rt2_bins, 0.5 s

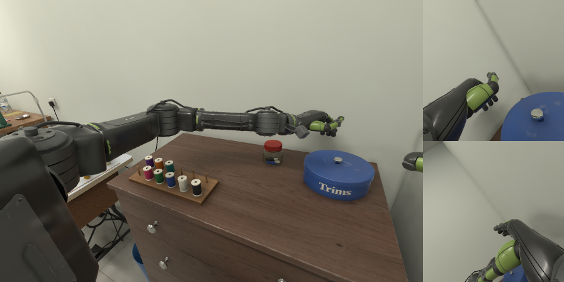R 494 -23 325, -2 100 4, 91 0 42, 96, tips 15 -12 123, 21 106 124, 4 106 125, -13 107 122, -28 104 102. L 720 346 105, 63 -5 -78, -77 -13 -62, 0, tips 54 -91 68, 21 -66 125, 4 -64 125, -13 -59 121, -27 -73 112. Camera 248 -112 403, 20 88 -44, 96 -26 -9

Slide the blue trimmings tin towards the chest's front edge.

0 128 127 128 128 128 128 0 128 128 128 128 128 128 128 128 128 128 128 128 128 128 128 169 83 123 127 141 147 255 128 128 128 128 128 128 128 128 128 128 128 128 128 128 128
